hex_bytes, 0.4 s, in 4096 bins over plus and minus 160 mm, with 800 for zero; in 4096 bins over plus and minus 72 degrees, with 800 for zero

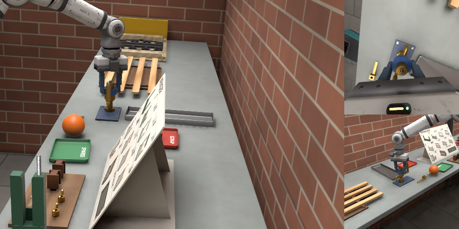R -185 546 1778, 0 100 0, 91 0 43, 49. Camera 636, 2 33 94, 100 -7 0

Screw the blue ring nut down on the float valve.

8008018008057FBD1BA38
